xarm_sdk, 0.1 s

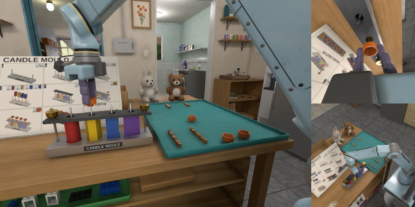R 422 396 145, 0 -1 -100, -97 26 0, 31. Base. Camera -26 321 232, 94 -23 -25, -24 -97 -1
arm.set_servo_cartesian([421.9, 396.3, 144.5, 180.0, -0.3, -105.2])
arm.set_gripper_position(363)
base.move(0.0, 0.0, 0.0)

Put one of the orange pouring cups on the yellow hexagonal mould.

arm.set_servo_cartesian([421.9, 396.3, 139.5, 180.0, -0.3, -105.2])
arm.set_gripper_position(307)
base.move(0.0, -0.1, 0.0)
